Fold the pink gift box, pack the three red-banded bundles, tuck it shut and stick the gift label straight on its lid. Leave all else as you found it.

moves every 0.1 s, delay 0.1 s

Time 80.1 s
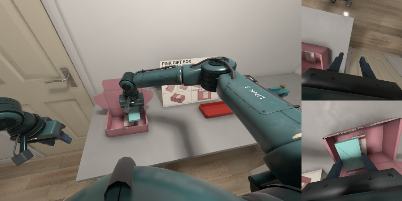C543 R473615348498599513401500484057e543542321 L413599300498598518401501483050e367528234 E489543

R485536502e479521493
R494532501e487519495
R499522501
R501511501
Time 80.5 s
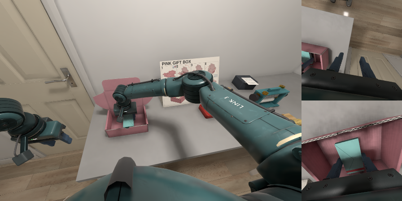C543 R467629348498599514401500484057e537549319 L413600300498598518401501483050e367529234 E489543

hold
hold
hold
R500499500500500500523
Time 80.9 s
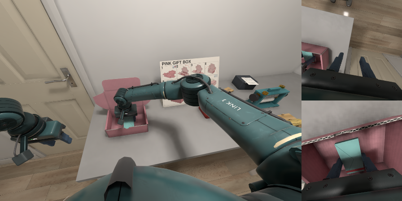C543 R468631348498599514401500484057e536550319 L413600300498598518401501483050e367529234 E489543

R500498500
R500498500
R500498500
R500494500
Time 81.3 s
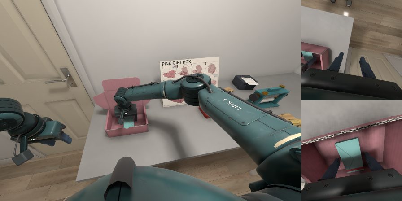C543 R467631348498599514401500484080e537550319 L413600300498598518401501483050e367529234 E489543

R501488500
R505474500
R511461500
R523459498
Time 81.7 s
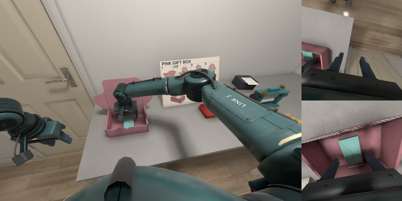C543 R470620348498599514401500484080e541544321 L413600300498598518401501483050e367529234 E489543

R535466496e538475507
R543475497e545479504
R546483499500499500500e547484500
R549490503501499500500e547489497
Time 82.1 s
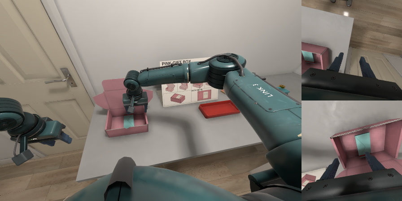C543 R487608347497599515401499484080e560535322 L413600300498598518401501483050e367529234 E489543

R551495505501499500500e547494494
R552496507501499500500e549496490
R548498506501498500500e544496488
R530499504
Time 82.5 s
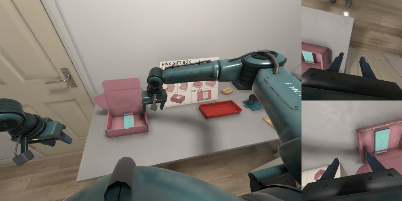C543 R508606350496599517402499482080e580532319 L413600300498598518401501483050e367529234 E489543

hold
R500500500
hold
hold
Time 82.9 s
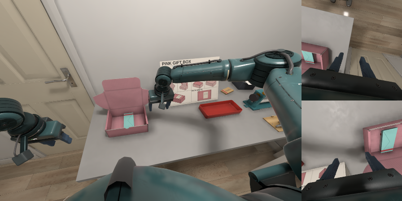C543 R511606350497599517402500481080e582532318 L413600300498598518401501483050e368529234 E489543

B500498500
B501495500
B501492499
B502489499
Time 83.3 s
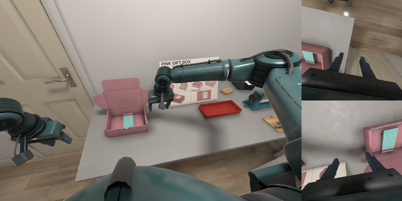C543 R511606350497599517402500481080e582532318 L413600300498598518401501483050e368529234 E489543

B503485499
B504482500
B505479499
B505476499
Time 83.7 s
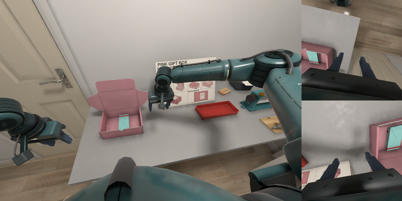C543 R511606350497599517402500481080e582532318 L413600300498598518401501483050e367529234 E489543

B505474499
B506472499
B507469498
B507467498
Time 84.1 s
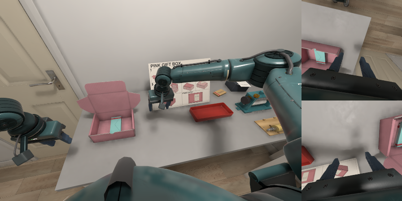C543 R511606350497599517402500481080e582532318 L413600300498598518401501483050e368529234 E489543

B507465498
B507463498
B508463498
B508462498
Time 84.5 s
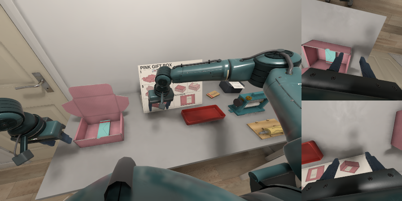C543 R511606350497599517402500481080e582532318 L413600300498598518401501483050e367529234 E489543

B508461499
B508460499
B509460498
B509460498
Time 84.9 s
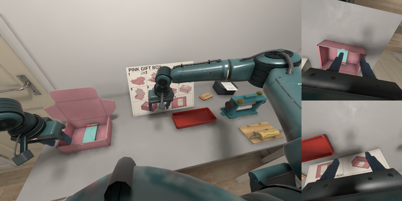C543 R511606350497599517402500481080e582532318 L413600300498598518401501483050e367529234 E489543

B508461498
B508462498
B508463498
B508464498
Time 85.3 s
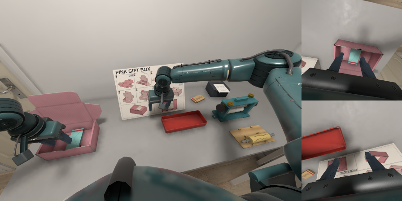C543 R511606350497599517402500481080e582532318 L413600300498598518401501483050e367529234 E489543

B507465498
B506467498
B506470499
B506472499
